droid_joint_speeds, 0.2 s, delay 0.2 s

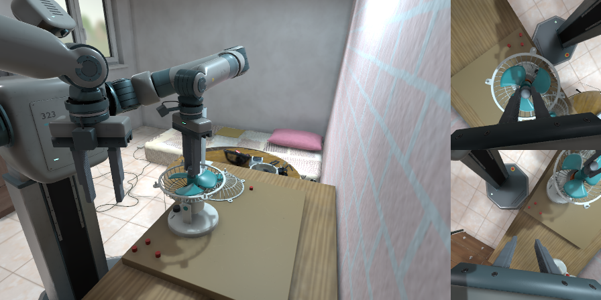R joints 137 31 -119 124 -57 69 132, 449 -128 296, 0 0 -100, 82 58 0, 48. L joints 113 41 -100 130 107 -83 161, 448 164 229, 0 -1 -100, -97 26 0, 28. Torso joints 674. Base. Camera 889 -386 611, -46 78 -41, 85 52 3

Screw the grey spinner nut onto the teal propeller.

[0.00, 0.00, 0.00, 0.00, 0.00, 0.00, 0.00, 0.63, -0.08, 0.01, 0.09, -0.01, -0.02, -0.07, -0.88, 1.00, 0.000, 0.000, 0.000, 0.00]
